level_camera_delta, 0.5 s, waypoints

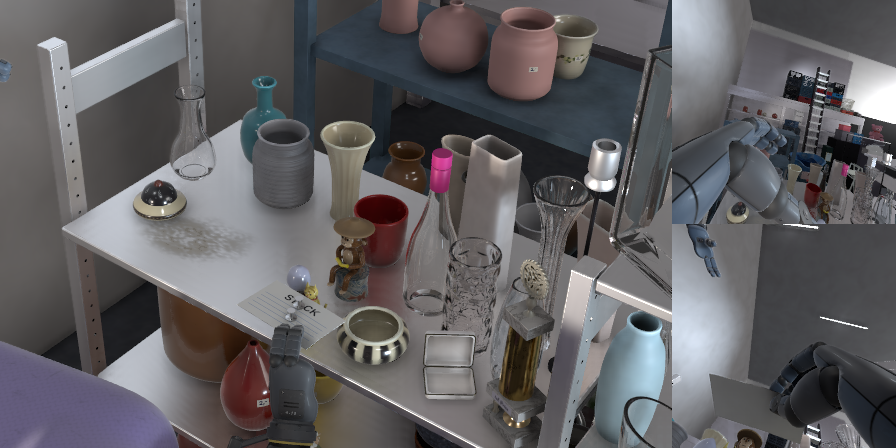R -32 1008 1150, 11 -15 98, -3 -99 -15, 0, tips 17 32 105, 26 46 107, 7 46 107. L -426 703 1239, 90 43 -10, -27 37 -89, 83, tips 17 11 104, 26 -92 107, 7 -92 107. Camera 1088, 2 58 81, 100 -3 0

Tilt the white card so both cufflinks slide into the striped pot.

R578508478500492500500t501508497i500494497m500497498 L500500500
